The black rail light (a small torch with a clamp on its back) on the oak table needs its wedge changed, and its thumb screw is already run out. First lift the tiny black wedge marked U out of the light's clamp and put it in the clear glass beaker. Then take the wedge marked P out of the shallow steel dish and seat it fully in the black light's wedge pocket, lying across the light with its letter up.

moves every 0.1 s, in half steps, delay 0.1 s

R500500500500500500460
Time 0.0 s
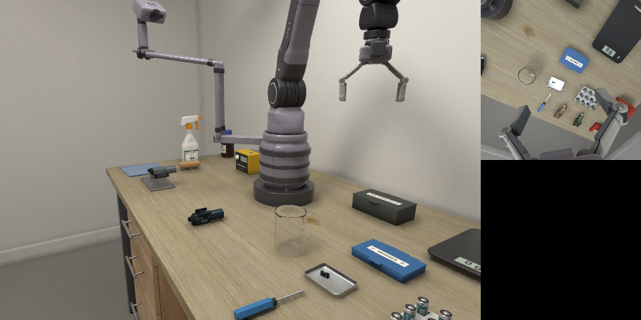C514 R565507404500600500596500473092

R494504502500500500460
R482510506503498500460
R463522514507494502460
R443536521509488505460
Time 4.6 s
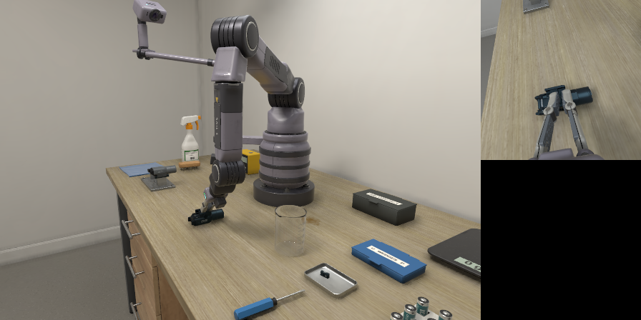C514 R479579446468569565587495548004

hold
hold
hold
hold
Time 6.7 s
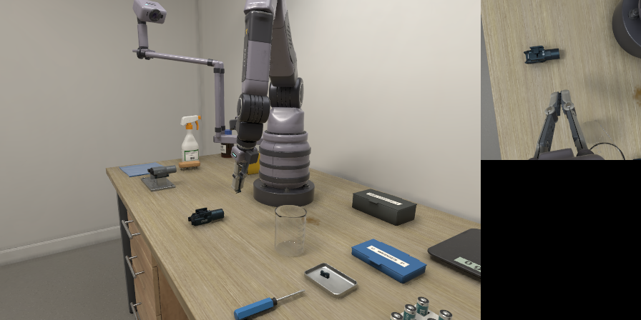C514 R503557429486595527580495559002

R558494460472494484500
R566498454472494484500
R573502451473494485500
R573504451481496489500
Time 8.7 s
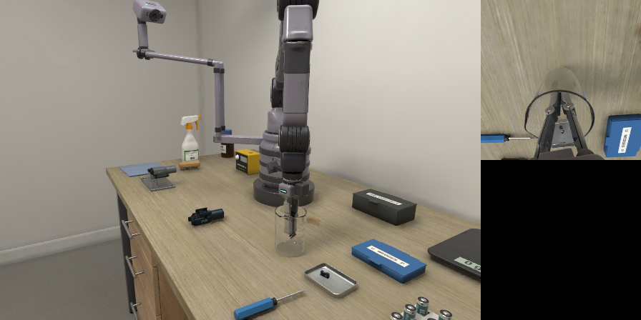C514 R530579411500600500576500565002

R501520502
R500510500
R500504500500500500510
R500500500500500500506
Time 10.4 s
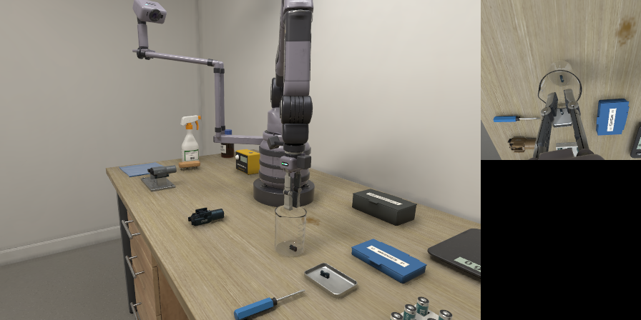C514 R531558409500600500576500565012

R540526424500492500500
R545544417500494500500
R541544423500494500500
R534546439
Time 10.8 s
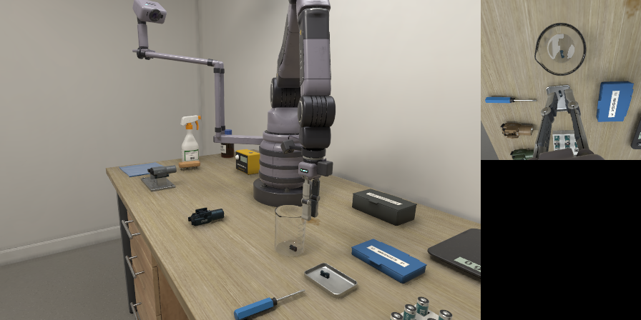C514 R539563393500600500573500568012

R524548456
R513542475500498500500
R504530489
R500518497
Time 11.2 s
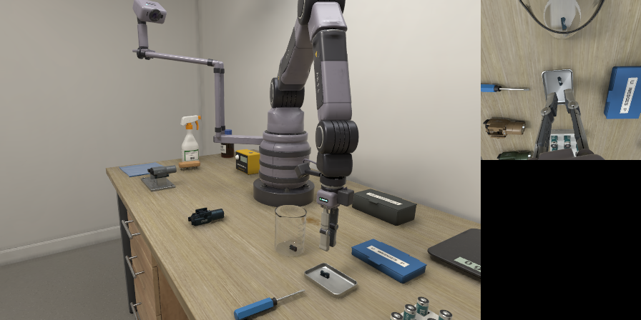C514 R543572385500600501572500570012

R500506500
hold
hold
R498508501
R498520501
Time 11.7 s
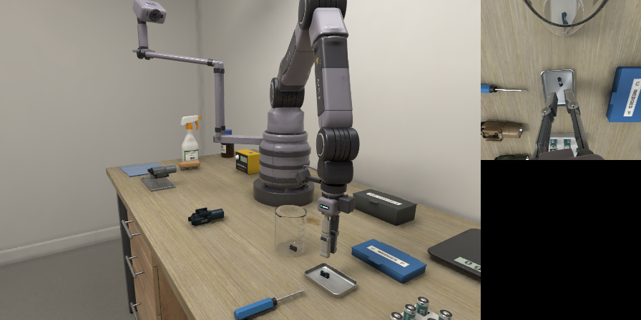C514 R544574384500600500571500570012

R497532502499502498500
R497538502
R498534504500502500500
R498526501
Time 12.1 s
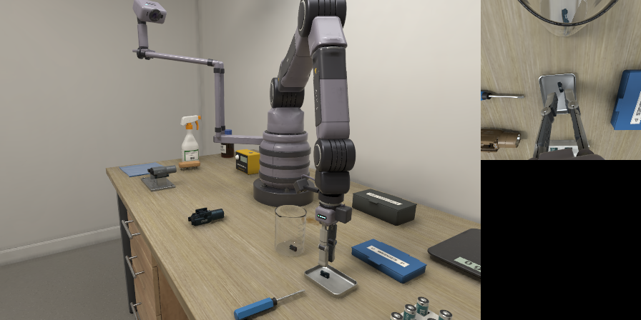C514 R543581385500600500572500569012

R500520500
R500514500
hold
R500502500
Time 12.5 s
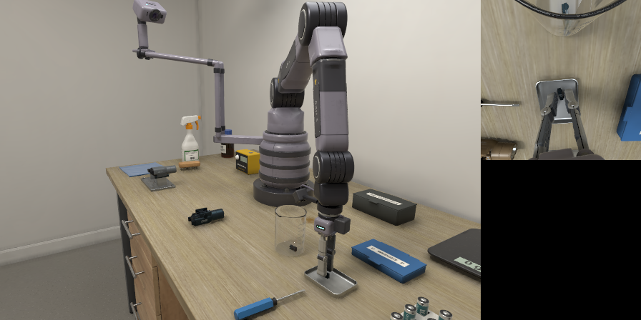C514 R543585385500600500572500569012

hold
hold
R500500500500500500495
hold
hold
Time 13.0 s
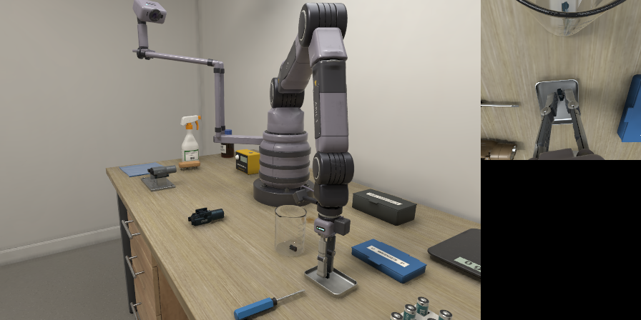C514 R543585385500600500572500569008

hold
hold
hold
R500490500
R500480500
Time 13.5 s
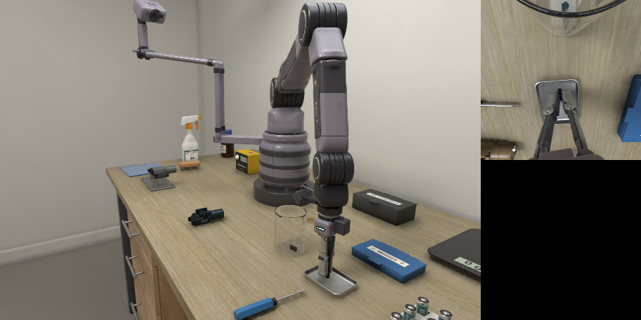C514 R543584385500600500572500569005

R500476500
R500478500
R500486500
hold
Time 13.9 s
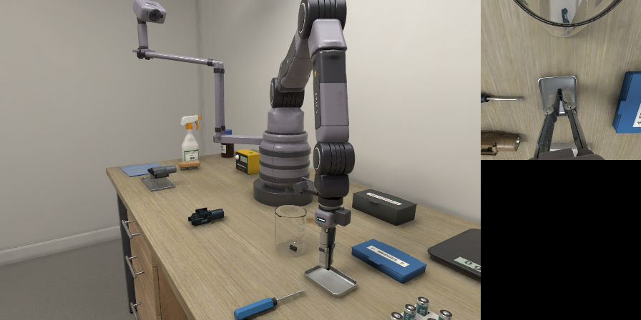C514 R543580385500600500572500569005

hold
hold
R500488500
R500470500
R500446500
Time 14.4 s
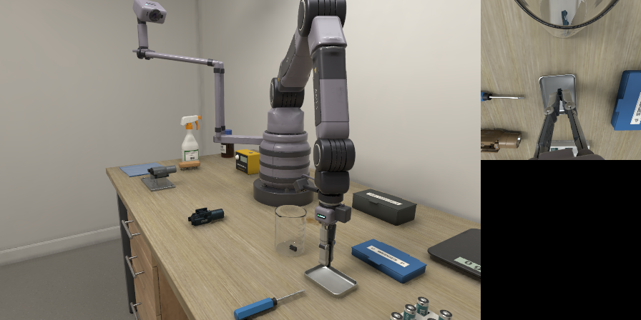C514 R543577385500600500572500569005

R500428500
R498416501
R492414506
R471436528500502500500
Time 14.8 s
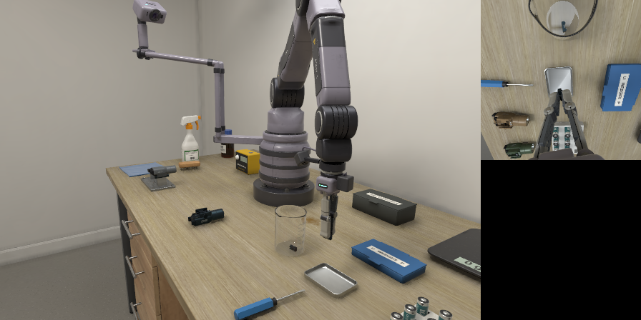C514 R542560386500600500572500569005

R448464550500506500500
R430484567500508500500
R422494573501508502500
R421500574501510502500
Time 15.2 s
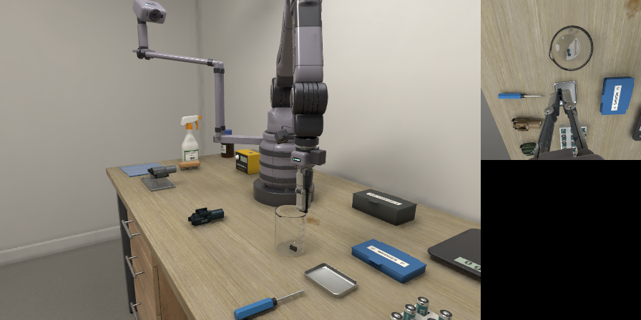C514 R529555399500600500576500565005

R420500577500510500500
R420500577500510500500
R420500577500510500500
R422500575502512499500
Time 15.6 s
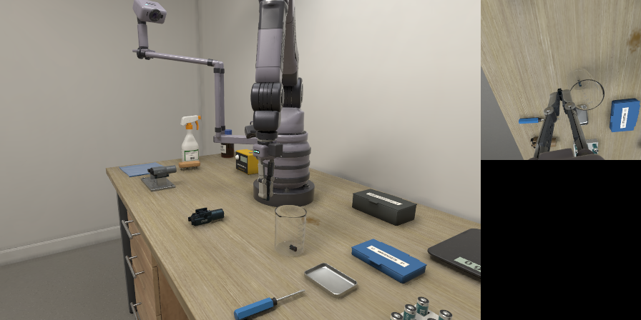C514 R511555416500600499581500559005

R420500577501512502500
R420500577501510502500
R420500577500510500500
R424502571500510500500
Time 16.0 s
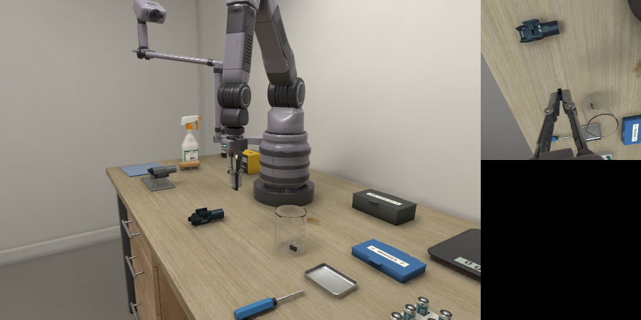C514 R494555432501600500585500552005

R432506565501508502500
R443518557
R454532545500504500500
R464548532
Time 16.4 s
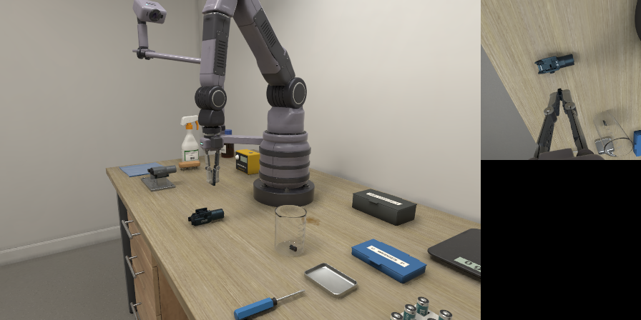C514 R482559444500600500588500548005

R476556524
R487550513
R495536504
R500520500
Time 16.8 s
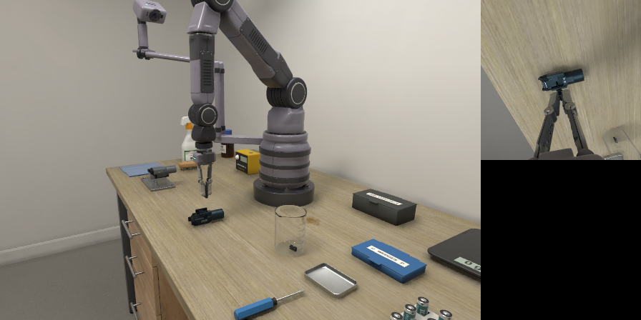C514 R478569447500600500588500548005

R501506502500500500500
hold
R500500500
hold
R500510500500502500500
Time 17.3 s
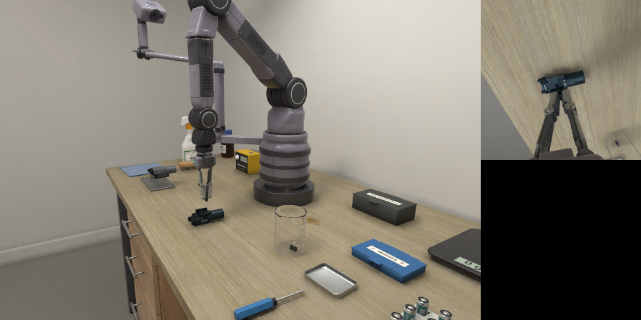C514 R478570448500600500588500548005

R501520502
R501526502
R498530501500502500500
R498526501
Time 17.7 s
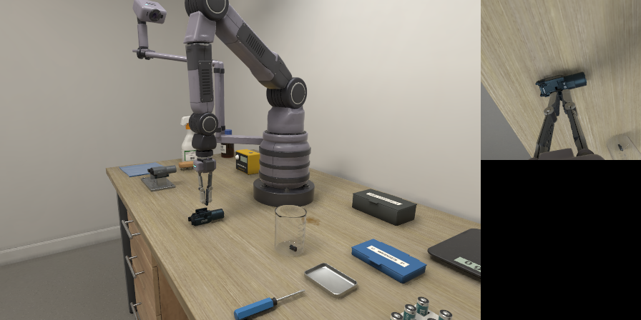C514 R479574448500600500588500547005

R500520500
R500510500
hold
hold
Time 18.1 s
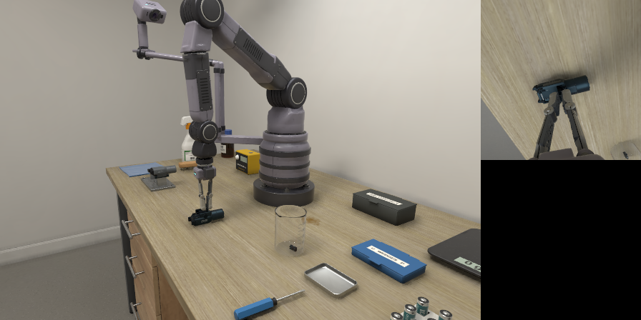C514 R478577448500600500589500546005

R500502500
R497506500
hold
hold
hold
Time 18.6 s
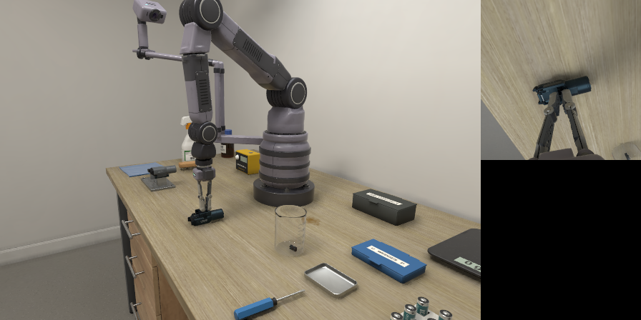C514 R478578448500600500589500546005

R503500500
R504500502
hold
hold
hold
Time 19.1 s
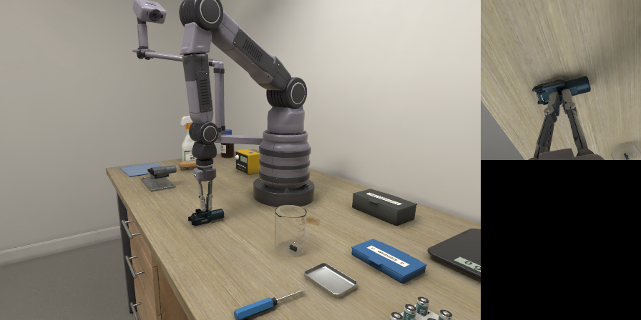C514 R478578448500600500589500546005

R502500499
R503502498
hold
R502504499
R502504499
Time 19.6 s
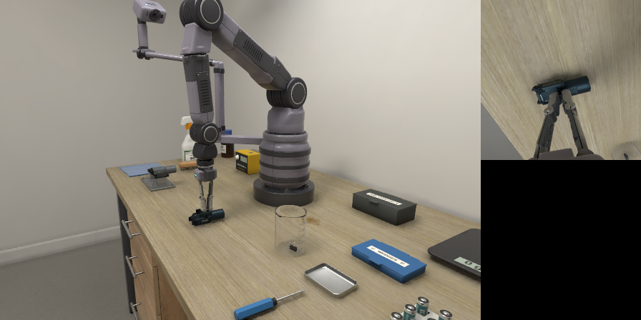C514 R479579448500600500589500546005

R500504497
R499504498
hold
hold
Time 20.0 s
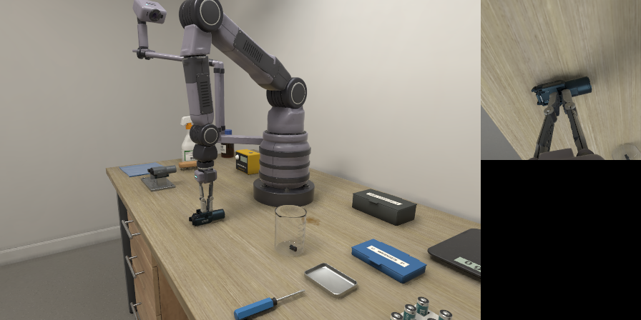C514 R479579447500600500589500546005

R500500500500500500506
hold
hold
hold
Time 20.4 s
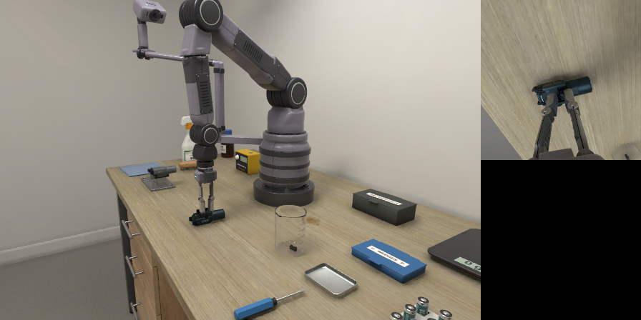C514 R479579447500600500589500546012

R501500502
R501492502
R500482500500500500533
R499466498
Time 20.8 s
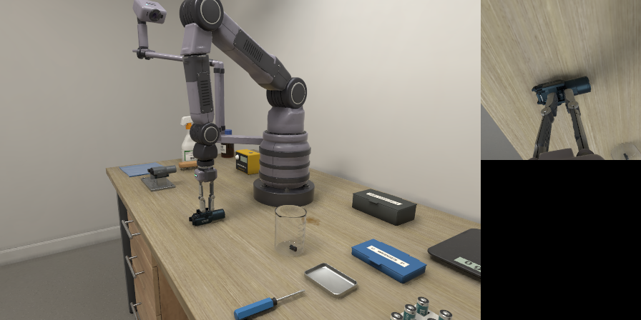C514 R479577447500600500589500546013

R499450498
R500440500
R500438500
R498450501
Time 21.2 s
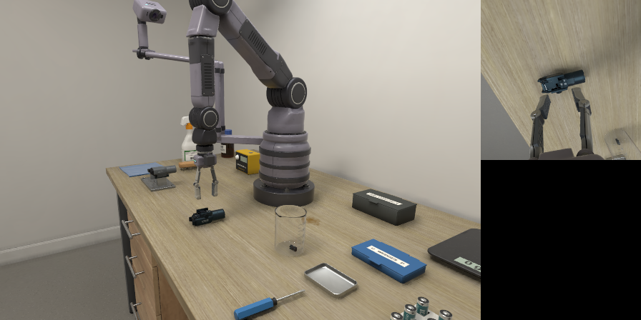C514 R479566447500600500589500546044

R498468501
R500486500
hold
hold
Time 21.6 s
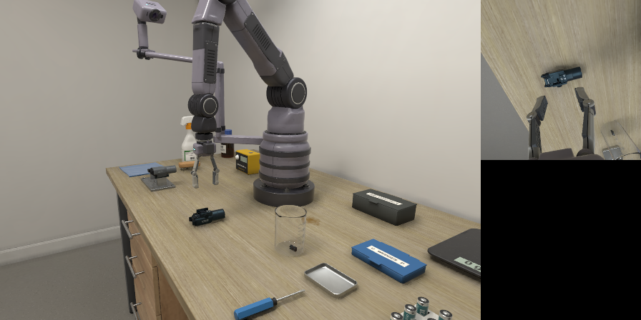C514 R479561447500600500589500546045

R500500500
hold
hold
hold
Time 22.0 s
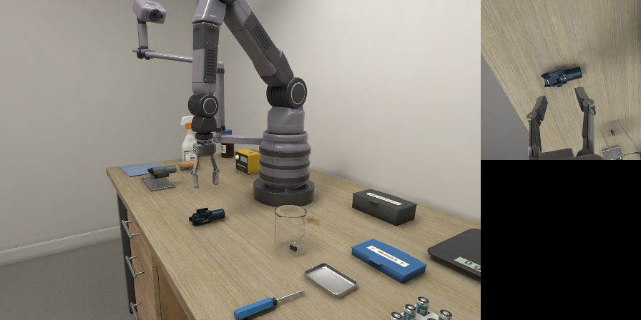C514 R479561447500600500589500546045

hold
hold
hold
hold
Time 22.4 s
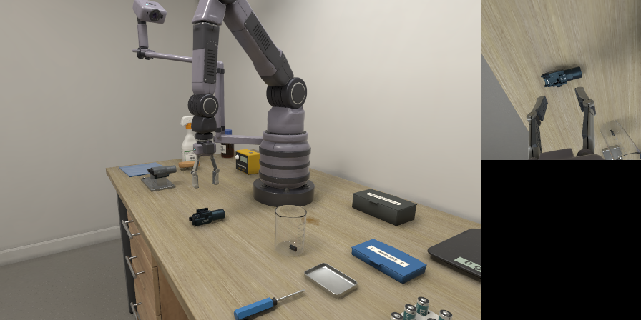C514 R479561447500600500589500546045

done
